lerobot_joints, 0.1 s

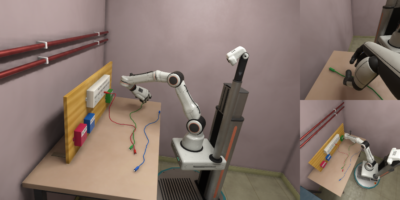R joints 34 29 82 -83 121 140, 391 -472 86, -14 -61 -78, -96 29 -5, 14, tips 25 41 155, 25 92 157, 9 62 106, -14 57 94, -30 55 85. Torso joints 310. Base. Camera 655 1225 757, -18 -91 -37, -98 15 12
{"j1.pos": 34.0, "j2.pos": 28.9, "j3.pos": 81.7, "j4.pos": -82.7, "j5.pos": 121.4, "j6.pos": 140.2, "grip.pos": 10, "thumb_x.pos": 24.8, "thumb_y.pos": 41.5, "thumb_z.pos": 154.7, "index_x.pos": 24.9, "index_y.pos": 91.9, "index_z.pos": 157.0, "middle_x.pos": 9.0, "middle_y.pos": 62.0, "middle_z.pos": 105.6, "ring_x.pos": -14.0, "ring_y.pos": 56.9, "ring_z.pos": 93.9, "little_x.pos": -30.1, "little_y.pos": 55.4, "little_z.pos": 84.6, "t1.pos": 310.4, "forward.pos": 0.0, "left.pos": 0.0, "turn_left.pos": 0.0}

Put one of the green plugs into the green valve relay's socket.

{"j1.pos": 38.6, "j2.pos": 37.2, "j3.pos": 69.4, "j4.pos": -84.9, "j5.pos": 130.4, "j6.pos": 130.7, "grip.pos": 10, "thumb_x.pos": 24.9, "thumb_y.pos": 41.3, "thumb_z.pos": 154.7, "index_x.pos": 24.8, "index_y.pos": 91.9, "index_z.pos": 156.9, "middle_x.pos": 8.3, "middle_y.pos": 62.0, "middle_z.pos": 105.3, "ring_x.pos": -14.2, "ring_y.pos": 57.6, "ring_z.pos": 93.3, "little_x.pos": -29.8, "little_y.pos": 55.4, "little_z.pos": 84.7, "t1.pos": 310.3, "forward.pos": -0.2, "left.pos": 0.0, "turn_left.pos": 0.0}
